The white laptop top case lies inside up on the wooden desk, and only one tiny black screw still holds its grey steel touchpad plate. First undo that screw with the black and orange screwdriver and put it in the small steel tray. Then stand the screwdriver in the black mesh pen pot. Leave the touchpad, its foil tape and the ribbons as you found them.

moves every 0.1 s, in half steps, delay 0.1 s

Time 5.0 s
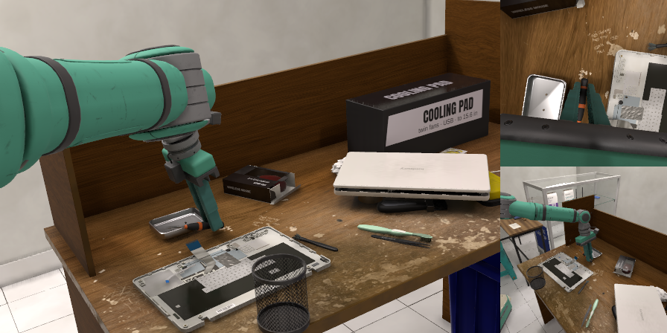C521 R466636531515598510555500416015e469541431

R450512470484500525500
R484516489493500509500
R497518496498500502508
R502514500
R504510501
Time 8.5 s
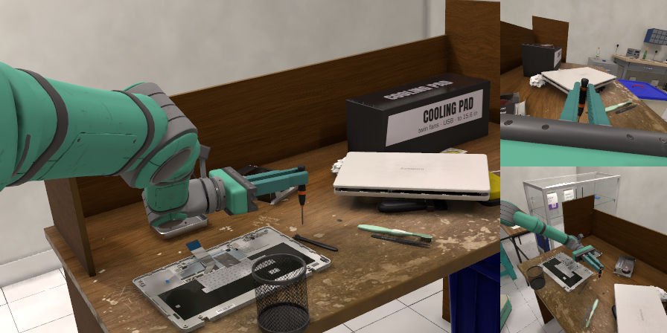C521 R515614536591505540540500408015e462553430

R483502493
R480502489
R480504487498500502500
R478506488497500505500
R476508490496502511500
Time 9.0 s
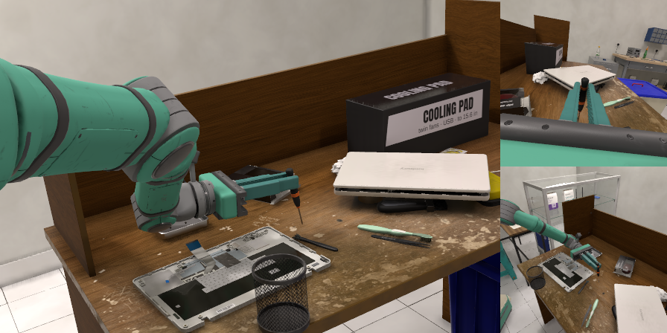C521 R510615533591506540541500409015e463552430

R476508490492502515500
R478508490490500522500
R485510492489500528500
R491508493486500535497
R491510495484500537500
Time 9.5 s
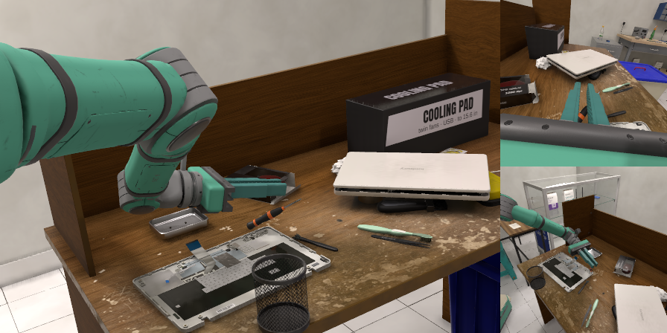C521 R504618531588527539540500409014e469543430

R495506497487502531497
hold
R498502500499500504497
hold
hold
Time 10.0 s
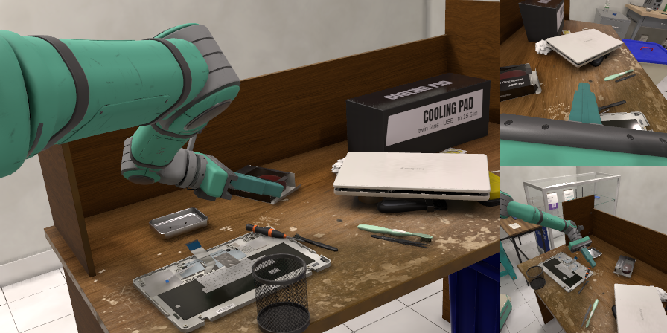C521 R503619531582545536540500408000e477537429

hold
R496500503
R496500503498498502538
R492506501487486518500
R488510500474472537500
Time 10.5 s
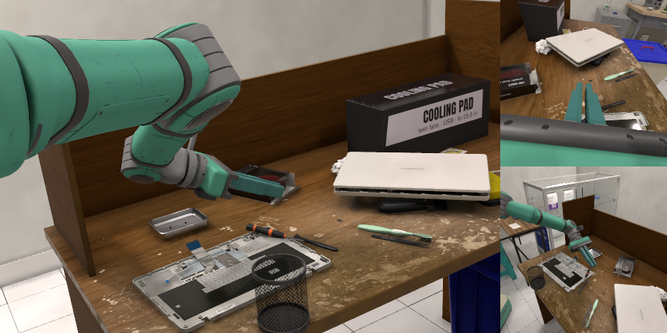C521 R503620531581547536541499409022e477536429

R486510498468464548500
R481510497466460550500
R483508497467456546500
R485506496472452537500
R486506498480442524500
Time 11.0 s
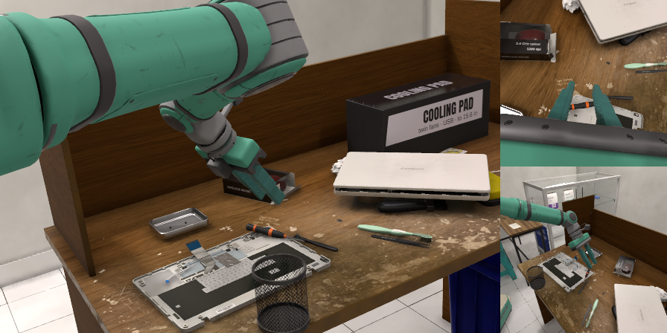C521 R498622530541583538571497430038e497526419

R488504500486434513500
R488506500489430506500
R488506500490430504500
R489508496490432504500
R489506496490432504500
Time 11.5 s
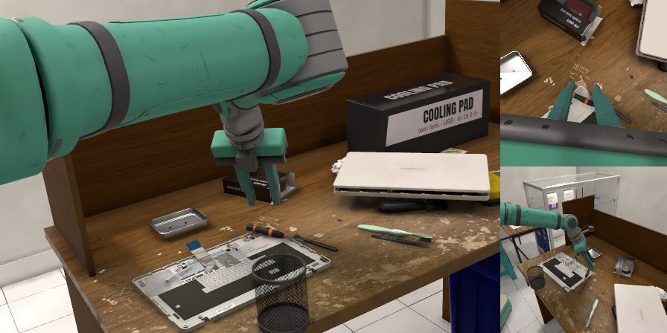C521 R495624530508591541599498484038e507527411

R487508496497430505500
R487508496505430505500
R485508494509430505500
R485510496513430506500
R487518496513434508500
